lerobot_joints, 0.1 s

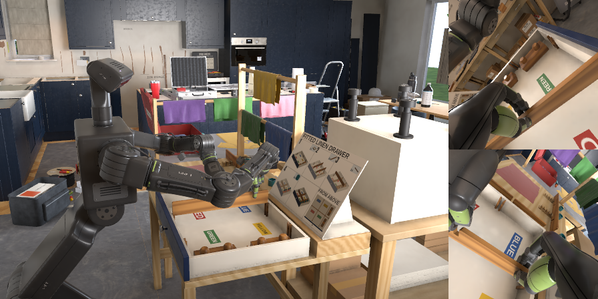R joints 71 17 -61 62 89 -77 -49, 569 -35 110, 0 -3 -100, 7 100 -3, 2, tips 15 31 124, 23 47 125, 5 48 124, -10 43 56, -22 42 51. L joints 66 27 -69 108 76 -67 -23, 414 -33 115, 17 -2 -98, 7 100 -1, 2, tips 15 -38 125, 23 -54 125, 7 -55 124, -10 -43 56, -22 -42 50. Torso joints 371. Base. Camera -84 -1336 717, 36 89 -28, 93 -37 0
{"right_j1.pos": 71.4, "right_j2.pos": 17.4, "right_j3.pos": -61.0, "right_j4.pos": 62.3, "right_j5.pos": 89.4, "right_j6.pos": -76.8, "right_j7.pos": -48.7, "right_grip.pos": 2, "right_thumb_x.pos": 14.8, "right_thumb_y.pos": 30.6, "right_thumb_z.pos": 123.6, "right_index_x.pos": 23.0, "right_index_y.pos": 47.4, "right_index_z.pos": 124.8, "right_middle_x.pos": 4.8, "right_middle_y.pos": 47.8, "right_middle_z.pos": 123.5, "right_ring_x.pos": -10.1, "right_ring_y.pos": 43.0, "right_ring_z.pos": 55.9, "right_little_x.pos": -22.1, "right_little_y.pos": 42.0, "right_little_z.pos": 50.7, "left_j1.pos": 65.8, "left_j2.pos": 26.6, "left_j3.pos": -68.8, "left_j4.pos": 108.1, "left_j5.pos": 76.1, "left_j6.pos": -66.8, "left_j7.pos": -22.6, "left_grip.pos": 2, "left_thumb_x.pos": 14.9, "left_thumb_y.pos": -37.6, "left_thumb_z.pos": 124.7, "left_index_x.pos": 23.4, "left_index_y.pos": -54.2, "left_index_z.pos": 125.3, "left_middle_x.pos": 6.8, "left_middle_y.pos": -54.8, "left_middle_z.pos": 124.5, "left_ring_x.pos": -10.0, "left_ring_y.pos": -43.5, "left_ring_z.pos": 55.6, "left_little_x.pos": -22.0, "left_little_y.pos": -41.9, "left_little_z.pos": 50.4, "t1.pos": 370.7, "forward.pos": 0.0, "left.pos": 0.0, "turn_left.pos": 0.0}

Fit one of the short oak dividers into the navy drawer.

{"right_j1.pos": 70.8, "right_j2.pos": 17.5, "right_j3.pos": -61.1, "right_j4.pos": 62.3, "right_j5.pos": 89.1, "right_j6.pos": -76.5, "right_j7.pos": -48.9, "right_grip.pos": 0, "right_thumb_x.pos": 18.9, "right_thumb_y.pos": 60.3, "right_thumb_z.pos": 111.2, "right_index_x.pos": 17.6, "right_index_y.pos": 29.7, "right_index_z.pos": 115.9, "right_middle_x.pos": 5.1, "right_middle_y.pos": 36.6, "right_middle_z.pos": 116.7, "right_ring_x.pos": -10.2, "right_ring_y.pos": 43.2, "right_ring_z.pos": 55.8, "right_little_x.pos": -21.6, "right_little_y.pos": 41.6, "right_little_z.pos": 51.0, "left_j1.pos": 65.2, "left_j2.pos": 26.6, "left_j3.pos": -69.1, "left_j4.pos": 107.9, "left_j5.pos": 75.7, "left_j6.pos": -66.3, "left_j7.pos": -23.0, "left_grip.pos": 0, "left_thumb_x.pos": 21.6, "left_thumb_y.pos": -69.7, "left_thumb_z.pos": 109.7, "left_index_x.pos": 19.1, "left_index_y.pos": -34.6, "left_index_z.pos": 115.3, "left_middle_x.pos": 5.6, "left_middle_y.pos": -44.8, "left_middle_z.pos": 119.3, "left_ring_x.pos": -10.2, "left_ring_y.pos": -43.7, "left_ring_z.pos": 55.5, "left_little_x.pos": -21.3, "left_little_y.pos": -41.0, "left_little_z.pos": 50.9, "t1.pos": 370.8, "forward.pos": 0.1, "left.pos": 0.0, "turn_left.pos": 0.0}
